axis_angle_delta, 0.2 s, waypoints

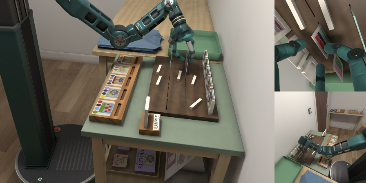R 642 -19 96, 28 -5 -96, -33 93 -15, 44, tips 0 -37 152, 15 9 153, -32 18 152. Base. Camera 376 -1119 649, 4 83 -56, 100 -2 3

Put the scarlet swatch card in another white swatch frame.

position: -0.1 -0.1 -2.0; rotation: 0.04 0.17 0.98 0.2; gripper: 4.5; index: 0.0 0.1 0.0; middle: 0.0 0.0 0.0
base: 0.0 0.0 0.0
